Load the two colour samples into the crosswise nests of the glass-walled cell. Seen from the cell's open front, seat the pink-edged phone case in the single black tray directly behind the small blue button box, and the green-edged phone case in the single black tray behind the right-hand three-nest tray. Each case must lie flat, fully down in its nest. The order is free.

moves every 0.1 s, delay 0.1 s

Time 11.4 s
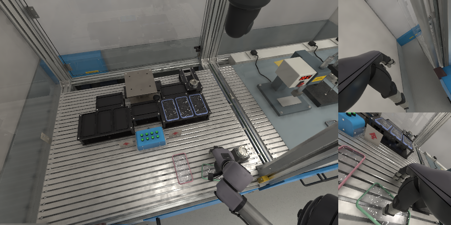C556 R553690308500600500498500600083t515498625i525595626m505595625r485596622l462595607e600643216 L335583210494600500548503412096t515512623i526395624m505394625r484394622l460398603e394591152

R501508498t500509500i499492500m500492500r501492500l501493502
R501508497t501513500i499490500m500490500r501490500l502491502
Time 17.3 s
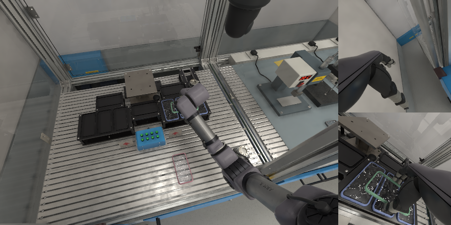C556 R518667382500600499484501599065t515506624i524586626m505587625r486586622l465581609e557643289 L335583210494600500548502412096t515512623i526395624m505394625r484394622l460398603e394591152

R477501552501495501500
R479501550501495500500t502515500
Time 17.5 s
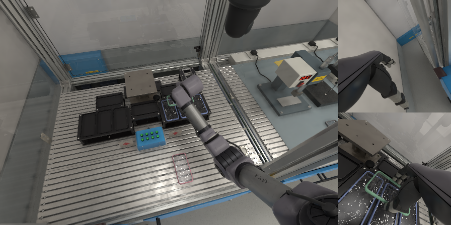C556 R514667393500600499480501598065t515506624i524586626m505587625r486586622l465581609e550637297 L335583210494600500548503412096t515512623i526395624m505394625r484394622l460398603e394591152

R482503548
R485505540501498500500
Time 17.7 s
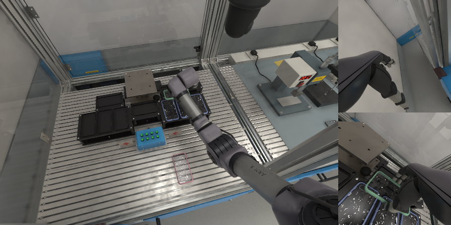C556 R510668403500600499478501598065t516506625i524586626m505587625r486586622l465581609e543628304 L335583210494600500548503412096t515512623i526395624m505394625r484394622l460398603e394591152

R489508529
R494510516
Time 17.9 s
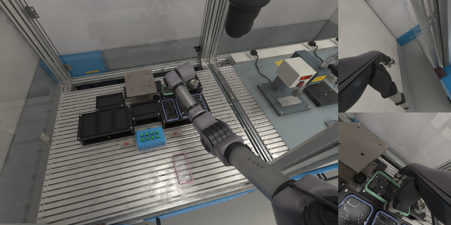C556 R507669410500600499477501597065t516506625i524586626m505587625r486586622l465581609e538619310 L335583210494600500548503412096t515512623i526395624m505394625r484394622l460398603e394591152

R498511505
R499509500
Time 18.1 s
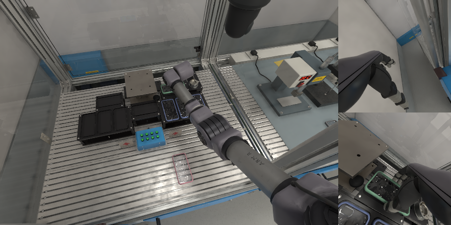C556 R507670412500600499477501597065t516506625i524586626m505587625r486586622l465581609e537617311 L335583210494600500548503412096t515512623i526395624m505394625r484394622l460398603e394591152

R499506499
R499504500
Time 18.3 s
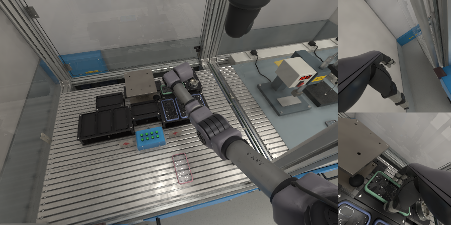C556 R507672412500600499477500597065t516506625i524586626m505587625r486586622l465581609e536616311 L335583210494600500548503412096t515512623i526395624m505394625r484394622l460398603e394591152

hold
hold
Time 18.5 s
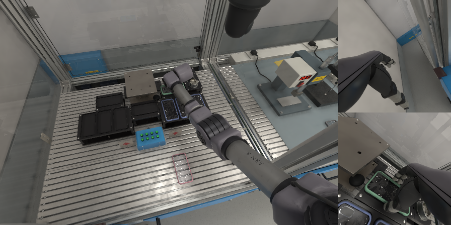C556 R507672412500600500477500597065t516506625i524586626m505587625r486586622l465581609e536616311 L335583210494600500548503412096t515512623i526395624m505394625r484394622l460398603e394591152

hold
R501502501
R502503502t500511500i500494500m500497500
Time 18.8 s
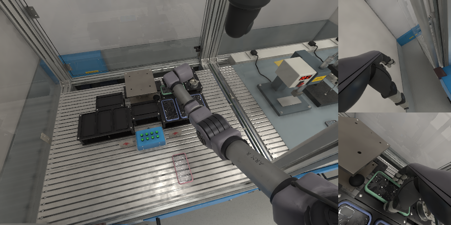C556 R507673412500600500477500597065t516506625i524586626m505587625r486586622l465581609e536616311 L335583210494600500548503412096t515512623i526395624m505394625r484394622l460398603e394591152

R502503502t500504500i500498500m500499500r500499500
R501502501t500499500i500501500m500501500r500501500
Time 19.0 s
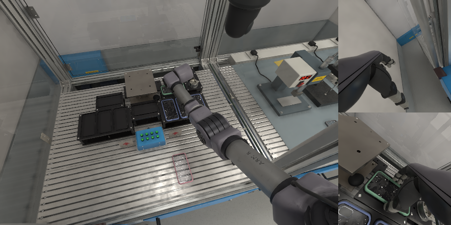C556 R507673412500600500477500597066t516506625i524587626m505587626r486586622l465581609e536615312 L335583210494600500548503412096t515512623i526395624m505394625r484394622l460398603e394591152

R500502500l500501500
Ri500501500m500501500r500502500l500502500
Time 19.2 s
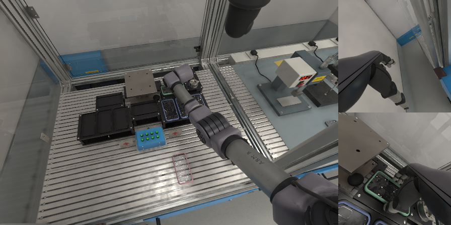C556 R507674413500600500477500597068t516505625i524588625m505588626r486587622l465581609e536615312 L335583210494600500548503412096t515512623i526395624m505394625r484394622l460398603e394591152

Rt500499500i500501500m500501500
R500499500t500497500i500503500m500503500r500503500l499503500
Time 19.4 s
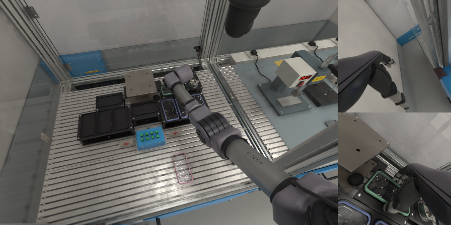C556 R507674412500600500477500597069t516504625i524588625m505588626r486588622l464583609e536615312 L335583210494600500548503412096t515512623i526395624m505394625r484394622l460398603e394591152

Rt500495500i500505500m500505500r499506500l499506500
Rt500497500l498507499
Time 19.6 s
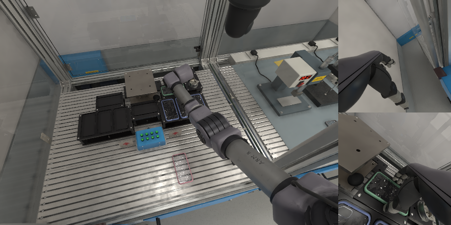C556 R507674412500600500477500597072t516503625i524590626m505590626r485589622l464585609e536615312 L335583210494600500548503412096t515512623i526395624m505394625r484394622l460398603e394591152

R500500500l499507499
hold
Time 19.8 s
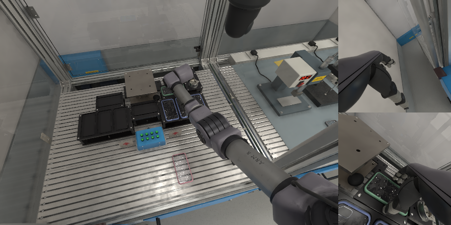C556 R507674412500600500477500597078t516500625i525593626m505593626r485593622l463589609e536615312 L335583210494600500548503412096t515512623i526395624m505394625r484394622l460398603e394591152

R500498500t500498500i500502500m500502500r500502500l499504499
R500493500
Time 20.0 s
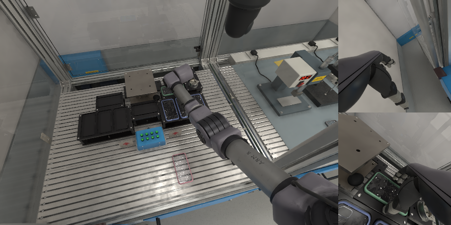C556 R507674412500600500477500597078t516500625i525593626m505593626r485594622l462593608e536615312 L335583210494600500548503412096t515512623i526395624m505394625r484394622l460398603e394591152

R501487499
R502487493
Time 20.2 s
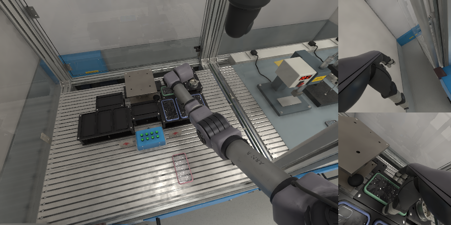C556 R507672412500600500477500597081t515499625i525595626m505595626r485595622l462594607e536616312 L335583210494600500548503412096t515512623i526395624m505394625r484394622l460398603e394591152

R504491484500499500500
R505496472500496500500
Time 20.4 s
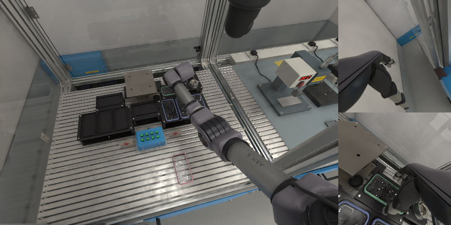C556 R508669409500600500476500597082t515498625i525595626m505595626r485595622l462594607e540622308 L335583210494600500548503412096t515512623i526395624m505394625r484394622l460398603e394591152

R506497464500491500500
R506498458499486500500
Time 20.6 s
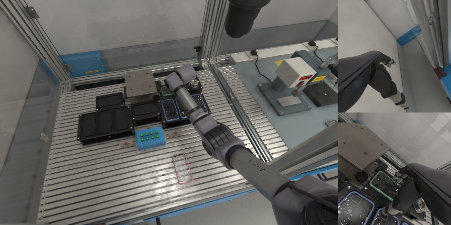C556 R509668402500600501471499596082t515498625i525595626m505595626r485595622l462594607e545630303 L335583210495600500548503412096t515512623i526395624m505394625r484394622l460398603e394591152

R506499455499482500500
R505500453499480500500
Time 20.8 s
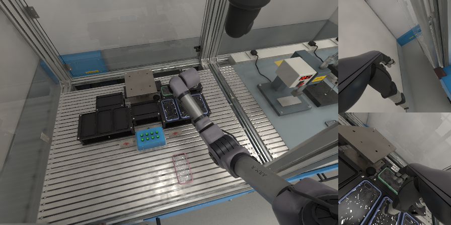C556 R510667395500600501463500593082t515498625i525595626m505595626r485595622l462594607e548633300 L335583210495600500548503412096t515512623i526395624m505394625r484394622l460398603e394591152

R505501454499480500500
R504501455499481500500
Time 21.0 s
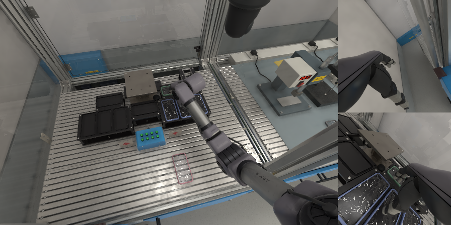C556 R511667383500600501447499585082t515498625i525595626m505595626r485595622l462594607e559641292 L335583210495600500548503412096t515512623i526395624m505394625r484394622l460398603e394591152

R503501455499481501500
R503500455499481501500
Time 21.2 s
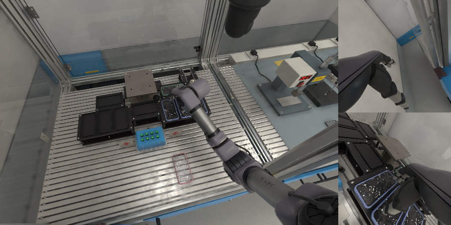C556 R512668376501600501438500579082t515498625i525595626m505595626r485595622l462594607e562643290 L335583210495600500548503412096t515512623i526395624m505394625r484394622l460398603e394591152

R503500454499480500500
R503501454499480500500
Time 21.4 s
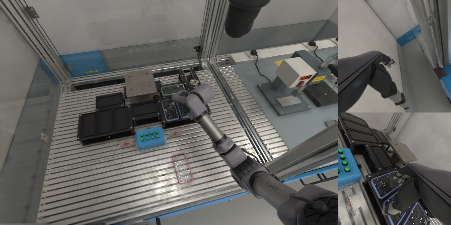C556 R513667364500600501426499567082t515498625i525595626m505595626r485595622l462594607e571646283 L335583210495600500548503412096t515512623i526395624m505394625r484394622l460398603e394591152

R502501454498480500500
R502500455498481500500
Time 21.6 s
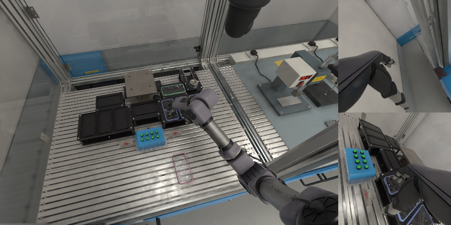C556 R513668354500600501417500556082t515498625i525595626m505595626r485595622l462594607e577647279 L335583210495600500548503412096t515512623i526395624m505394625r484394622l460398603e394591152

R503500454499480500500
R503501455499481501500
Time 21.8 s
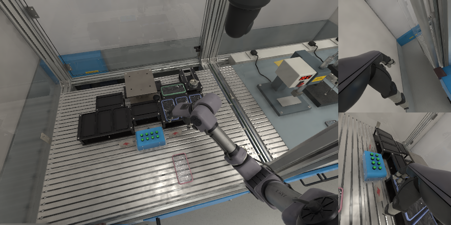C556 R513667347500600501411500546082t515498625i525595626m505595626r485595622l462594607e579648277 L335583210495600500548503412096t515512623i526395624m505394625r484394622l460398603e394591152

R503502455499481500500
R502505456499481500500
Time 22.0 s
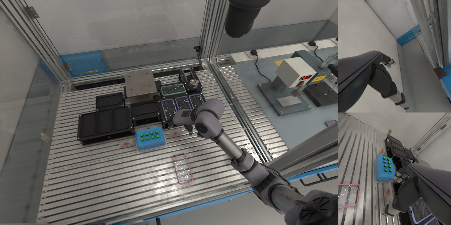C556 R514668337500600501406500534082t515498625i525595626m505595626r485595622l462594607e585648274 L335583210495600500548503412096t515512623i526395624m505394625r484394622l460398603e394591152

R502510455499480500500
R503517457499480500500
